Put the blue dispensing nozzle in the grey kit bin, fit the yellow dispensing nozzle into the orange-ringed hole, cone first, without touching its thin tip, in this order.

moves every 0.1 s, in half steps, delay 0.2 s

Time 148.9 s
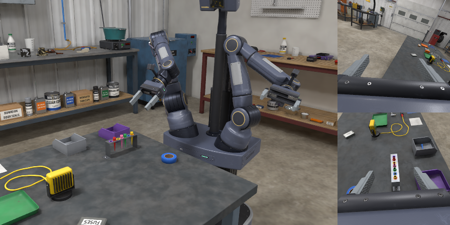C518 R470594559442558442429500570090e488535665 L602577520449507414415479549110e579535613

hold
hold
hold
hold
hold
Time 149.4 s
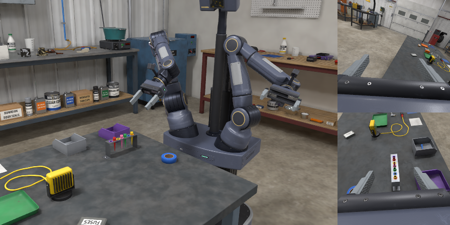C518 R470594559442558442429500570090e488535665 L602577520449507414415479549110e579535613

hold
hold
hold
hold
hold
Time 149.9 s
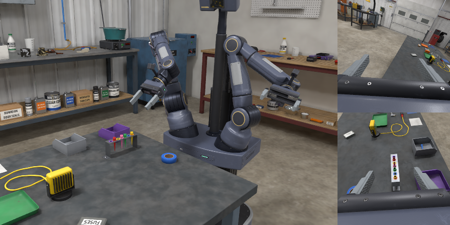C518 R470594559442558442429500570090e488535665 L602577520449507414415479549110e579535613

done
